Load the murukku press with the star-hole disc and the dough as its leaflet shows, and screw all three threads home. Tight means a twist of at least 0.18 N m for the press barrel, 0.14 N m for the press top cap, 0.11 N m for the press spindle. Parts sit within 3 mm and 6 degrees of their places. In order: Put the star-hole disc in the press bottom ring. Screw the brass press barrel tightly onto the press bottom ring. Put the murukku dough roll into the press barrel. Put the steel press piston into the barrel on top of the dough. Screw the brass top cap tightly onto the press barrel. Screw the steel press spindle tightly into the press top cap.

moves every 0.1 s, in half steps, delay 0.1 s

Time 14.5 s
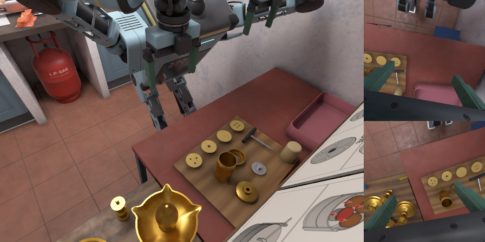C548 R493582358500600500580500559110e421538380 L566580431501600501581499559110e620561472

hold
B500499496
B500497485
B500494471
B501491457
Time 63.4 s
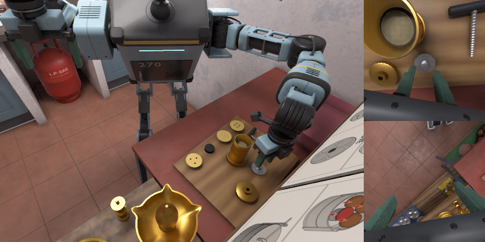C548 R417582366500600500599500511110e365538421 L568647338500600500591500542034e603586408

L500532500
L500518500
L500504500
hold
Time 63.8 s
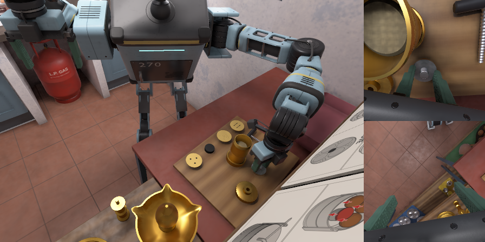C548 R417582366500600500599500511110e365538421 L568654339500600500591500542034e603589407

hold
L500500500500500500475
hold
hold
hold
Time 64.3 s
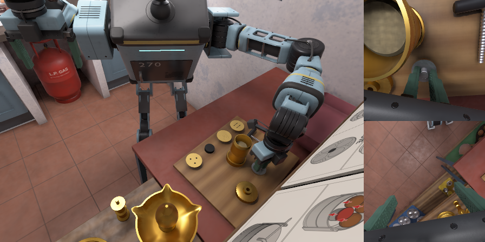C548 R417582366500600500599500511110e365538421 L568654339500600500591500542015e603589407

hold
hold
L500486500
L500462500
L500434500
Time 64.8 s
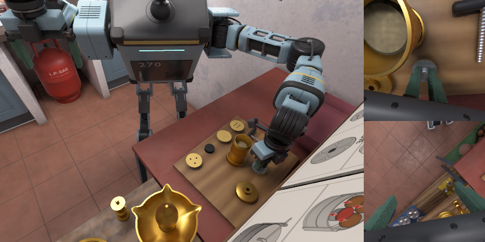C548 R417582366500600500599500511110e365538421 L568652339500600500591500542015e603588407

L500410500
L494398502500496500500e493456504
L486398509500490500500e490450503
L471412516500476500500e488456502
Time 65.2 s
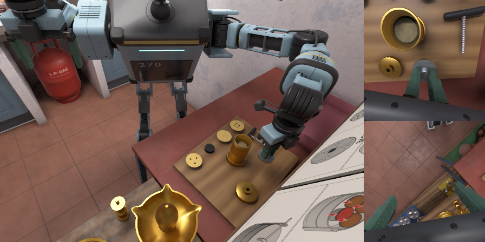C548 R417582366500600500599500511110e365538421 L567632339500600500590500544015e602581408

L452434524501460502500e488464502
L439456530501450502500
L436474532500446500500
L448494528501454502500
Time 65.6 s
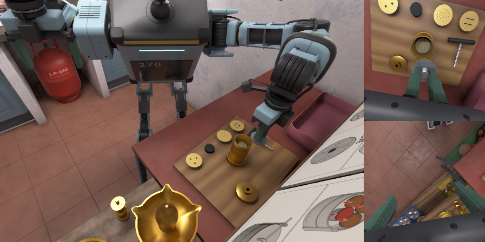C548 R417582366500600500599500511110e365538421 L557619345500600500571500570015e600573409

L467514517501472502500
L484520508501486502500
L494512502
L500502500
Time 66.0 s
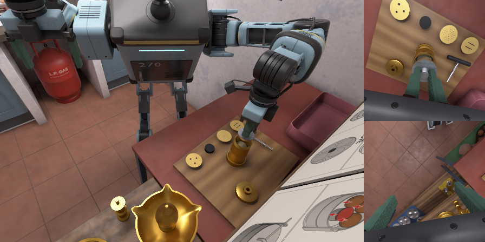C548 R417582366500600500599500511110e365538421 L550621348500600500557500582015e599572408

hold
hold
hold
L502516499
L502532499
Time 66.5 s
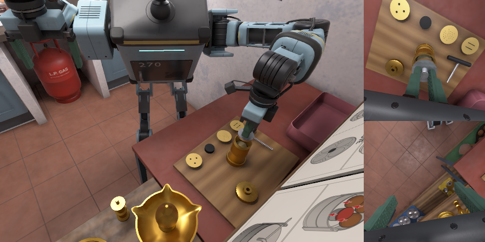C548 R417582366500600500599500511110e365538421 L550621348500600500557500582015e599573408

L500532500
L500524500e501500502
L500526500e500500500
L500530500e503514497
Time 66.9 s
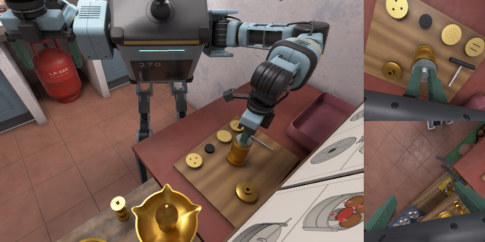C548 R417582366500600500599500511110e365538421 L551628348500600500557500582015e600575408

L500530500e503514497
L500524500
L500512500
L500504500
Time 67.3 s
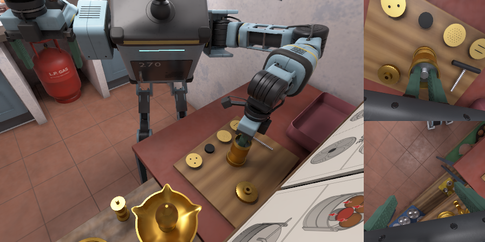C548 R417582366500600500599500511110e365538421 L551634348500600500557500582015e600577408

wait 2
L500500500500500500515
L500500500500500500506
hold
L500500500500500500497
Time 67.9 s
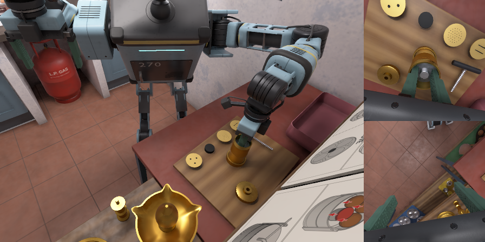C548 R417582366500600500599500511110e365538421 L551634348500600500557500582022e600577408

hold
hold
L500492500
L500476500
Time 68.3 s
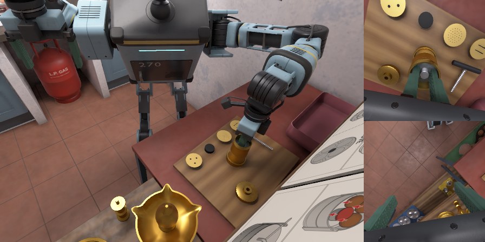C548 R417582366500600500599500511110e365538421 L551634348500600500557500582019e600577408

L500466500
L500466500500500500505
L500476500
hold
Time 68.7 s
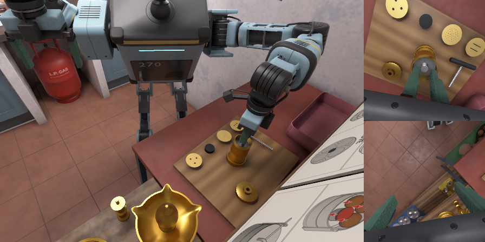C548 R417582366500600500599500511110e365538421 L551627348500600500557500582024e600575408

L500498500500500500497
hold
hold
hold
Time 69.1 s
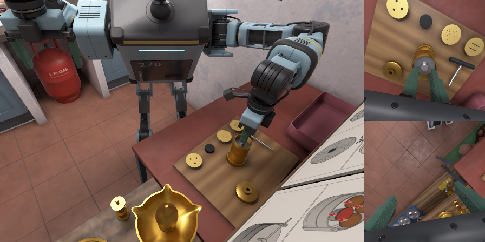C548 R417582366500600500599500511110e365538421 L551627348500600500557500582021e600575408

hold
L504498476500484500540
L505494449500468500540
L507492424500456500540
L510494411500448500540e443492453
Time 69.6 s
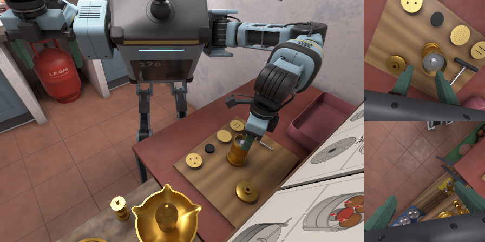C548 R417582366500600500599500511110e365538421 L551626341500600500543500590049e597574405

L512510407500446500500
L512530410500448500500
L509566436500460500500
L505588462499476498500
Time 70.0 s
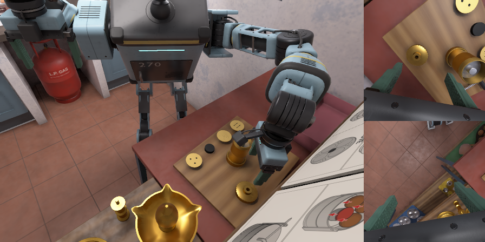C548 R417582366500600500599500511110e365538421 L553630321500600501505499600082e583576394

L503582482
L501560494497498500500e503524497
L499532498e503508500
L500510500
